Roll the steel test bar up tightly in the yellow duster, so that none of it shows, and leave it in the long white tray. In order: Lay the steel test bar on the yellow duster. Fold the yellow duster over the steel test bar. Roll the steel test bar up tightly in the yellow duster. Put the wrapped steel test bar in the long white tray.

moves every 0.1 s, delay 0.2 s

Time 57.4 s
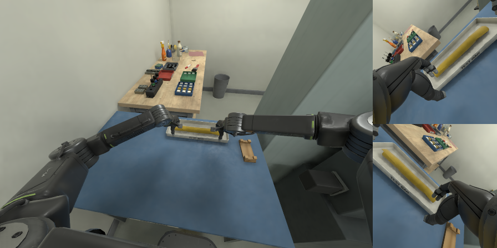C545 R545622357497600501505499600047t513510605i520569605m505569605r492533556l482533550e601549289 L489622366503600500475501403046t512490605i520432605m505432605r492466556l482468550e416587304

hold
hold
hold
L500499499
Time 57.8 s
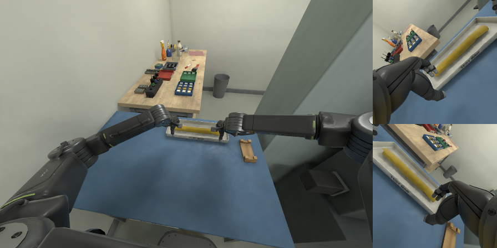C545 R546622356497600500505500600047t513510605i520569605m505569605r492533556l482533550e601549288 L488622365503600499474500403046t512490605i520432605m505432605r492466556l482468550e416587304

hold
hold
hold
hold
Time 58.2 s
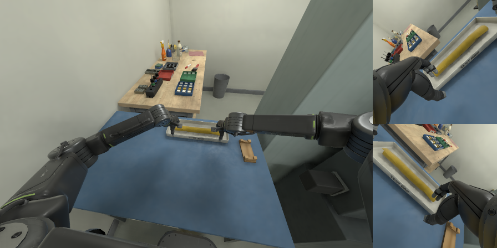C545 R546622356497600500505500600047t513510605i520569605m505569605r492533556l482533550e601549288 L488622365503600499474500403046t512490605i520432605m505432605r492466556l482468550e416587304

hold
hold
hold
hold
